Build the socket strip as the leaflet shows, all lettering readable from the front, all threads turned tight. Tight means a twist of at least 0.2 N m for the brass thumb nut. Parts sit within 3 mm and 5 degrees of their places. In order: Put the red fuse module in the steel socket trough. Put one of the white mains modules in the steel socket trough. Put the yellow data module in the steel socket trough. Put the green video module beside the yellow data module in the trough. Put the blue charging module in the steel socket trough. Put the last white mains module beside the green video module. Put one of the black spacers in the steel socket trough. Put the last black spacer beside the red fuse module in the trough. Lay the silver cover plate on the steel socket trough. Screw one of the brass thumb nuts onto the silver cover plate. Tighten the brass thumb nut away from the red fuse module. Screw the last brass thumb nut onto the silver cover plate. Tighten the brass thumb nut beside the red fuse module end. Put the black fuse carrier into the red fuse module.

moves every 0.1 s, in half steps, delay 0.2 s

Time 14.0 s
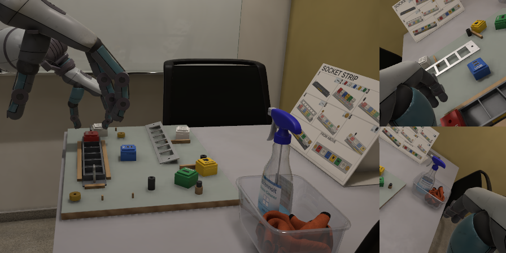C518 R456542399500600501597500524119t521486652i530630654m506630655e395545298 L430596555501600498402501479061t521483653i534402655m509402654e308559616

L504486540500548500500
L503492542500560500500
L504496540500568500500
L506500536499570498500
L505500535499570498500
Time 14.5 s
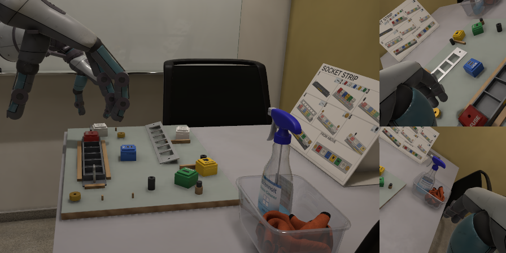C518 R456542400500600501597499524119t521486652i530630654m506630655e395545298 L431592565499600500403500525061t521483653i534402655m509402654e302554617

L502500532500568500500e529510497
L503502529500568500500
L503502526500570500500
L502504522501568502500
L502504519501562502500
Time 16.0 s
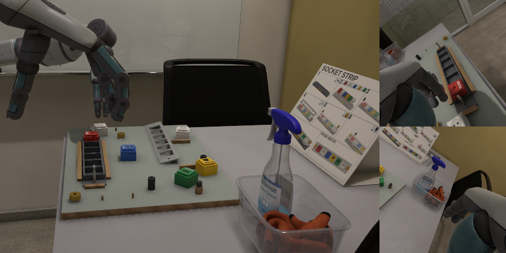C518 R456542399500600501597500524119t521486652i530630654m506630655e395545298 L432595577501600500470500595061t521483653i534402655m509402654e320564613

L497542500501498502500
L498540501501498502500
L499534498
L499526498
L500512500
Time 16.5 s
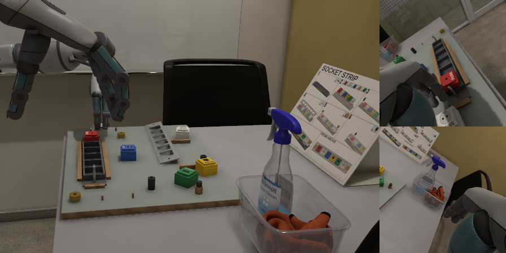C518 R456542400500600501597500524119t521486652i530630654m506630655e395545298 L431606577500600500468500595061t522483653i534402655m509402654e317566613

hold
L500500500
hold
Lt500497500i500502500m500502500
Lt500494500i500505500m500505500
hold
Lt500495500i500505500m500505500
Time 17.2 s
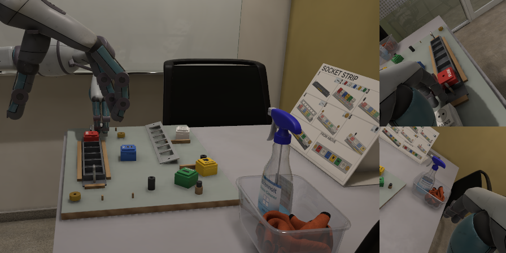C518 R456542400500600501597500524119t521486652i530630654m506630655e395545298 L431608577500600500468500595058t522482653i534403655m509403654e317566613

Lt500496500i500505500m500505500
Li500505500m500505500
Lt500496500i500505500m500505500
Lt500496500i500505500m500505500
Lt500501500i500501500m500505500
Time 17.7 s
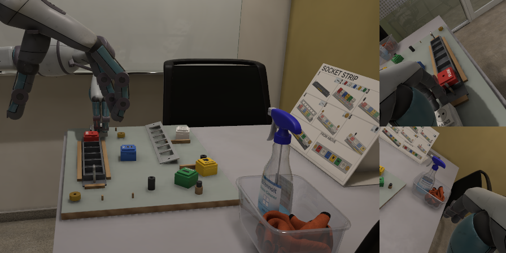C518 R456542400500600501597500524119t521486652i530630654m506630655e395545298 L431608577500600500468500595044t522475653i534411655m509411654e317566613

Lt500496499i500501499m500501499
Lt500489498i499504499m500503498
Lt501482497i499507499m499505498
L500498500m499507498
L500480500t501484497i499509498m499508498
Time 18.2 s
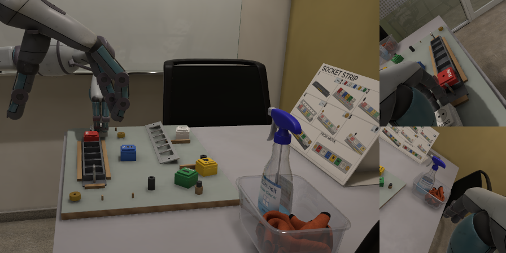C518 R456542400500600501597500524119t521486652i530630654m506630655e395545298 L431608577500600500468500595040t521473653i533413654m509413654e317566613

L502458499m500509498
L499440493
L499432486500498500500e508478504
L501440479500490500500
L502456470500482500500
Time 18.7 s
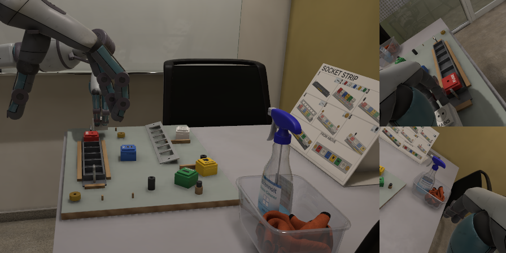C518 R456542400500600501597500524119t521486652i530630654m506630655e395545298 L431599576500600500468500595039t521473653i533413654m509414655e318563614

L501472463498466501500
L501478460500448500500
L500486459499438498500
L499490454499436498500
L501496453499434498500
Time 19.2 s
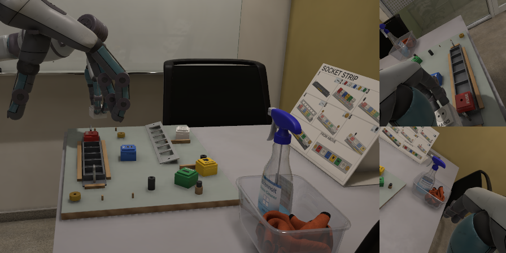C518 R456542400500600501597500524119t521486652i530630654m506630655e395545298 L431589568499600501445499584039t521473653i533413654m509414655e314560615

L502498452499432498500
L502502452500432497500e490490503
L501502453500434497500e506496501
L501502453500434497500
L500504456500434500500
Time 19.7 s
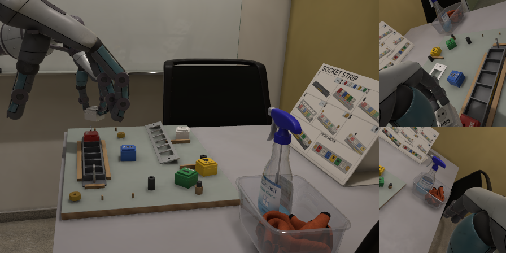C518 R456542400500600501597500524119t521486652i530630654m506630655e395545298 L432588555499600500405499531039t521473653i533413654m509414655e309556616

L503510459500442500500
L502516465502452499500
L501524469502470499500
L500532477503486500500
L500540487501494502500
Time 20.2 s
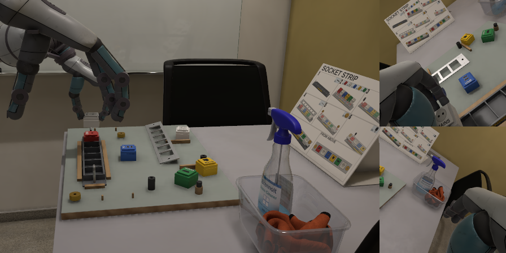C518 R456542400500600500597500524119t521486652i530630654m506630655e395545298 L432590544501600499402500480039t521473653i533413654m509414655e320563613

L500540497
L500524500
L500508500
hold
hold
